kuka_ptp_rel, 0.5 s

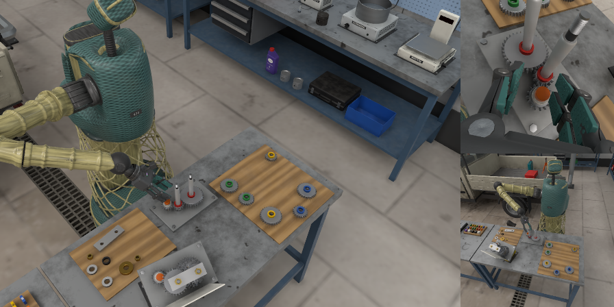R joints 130 59 45 132 -104 -27 31, 645 -136 103, 46 54 -70, 76 -64 0, 50. Torso joints 573. Base. Camera 1598 -658 1455, -51 47 -72, 64 77 5

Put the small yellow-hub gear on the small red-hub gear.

PTP_REL {A1 -7.33, A2 -10.41, A3 11.48, A4 4.53, A5 -17.35, A6 -9.60, A7 29.26}
GRIP(49.5)
SET_torso({t1 -1.1})
SET_base({forward 0.0, left 0.0, turn_left 0.01})
